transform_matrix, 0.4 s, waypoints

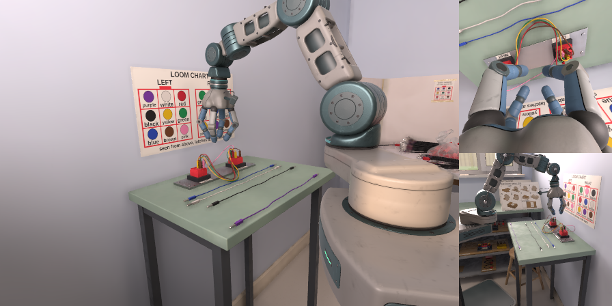R 472 -389 996, 11 -9 -99, 99 -1 11, 44, tips 0 -32 158, 31 0 157, 0 31 157, -31 0 157. Base. Camera 238 434 1120, 22 -95 -22, -98 -22 -4
matrix: 0.022 0.994 0.110 0.472 0.996 -0.012 -0.091 -0.389 -0.089 0.112 -0.990 0.996; gripper: 0.044; thumb: 0.000 -0.032 0.158; index: 0.031 0.000 0.157; middle: 0.000 0.031 0.157; ring: -0.031 0.000 0.157
base: 0.000 0.000 0.000

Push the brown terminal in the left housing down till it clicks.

matrix: 0.421 0.903 -0.086 0.502 0.881 -0.430 -0.200 -0.330 -0.217 0.008 -0.976 0.993
